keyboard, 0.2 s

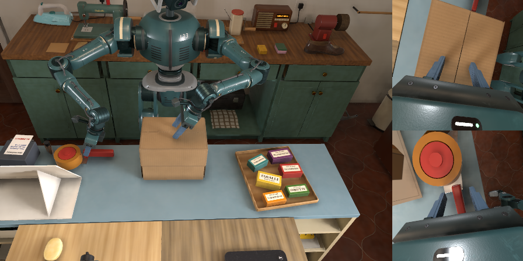R -413 998 894, -39 92 0, -2 -1 100, 55. L -32 847 875, -50 86 -5, -8 1 100, 58. Base. Camera 1056, 4 69 72, 100 -6 0

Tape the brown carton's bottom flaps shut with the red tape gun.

R> a1 f20 L> x1
